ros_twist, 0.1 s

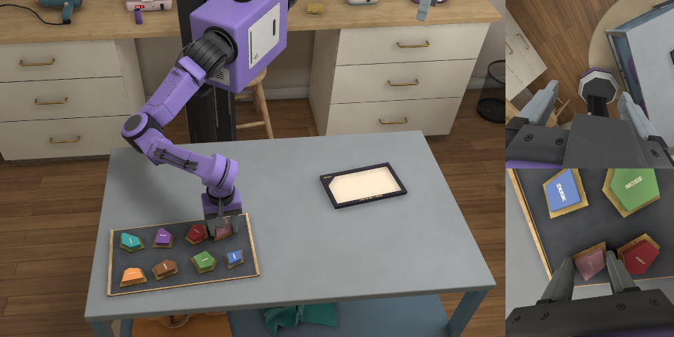R 336 -598 26, 0 0 -100, -73 -68 0, 49. L 551 211 340, 0 0 -100, 1 -100 0, 94. Base. Camera 821 -1257 1078, -36 60 -71, 86 51 0

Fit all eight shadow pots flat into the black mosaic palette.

right_twist: {linear: {x: -0.004, y: 0.004, z: 0.003}, angular: {x: 0.00, y: 0.00, z: 0.00}}
right_gripper: {position: 0.035}
left_twist: {linear: {x: 0.000, y: 0.000, z: 0.000}, angular: {x: 0.00, y: 0.00, z: 0.00}}
left_gripper: {position: 0.094}
cmd_vel: {linear: {x: 0.000, y: 0.000}, angular: {z: 0.00}}
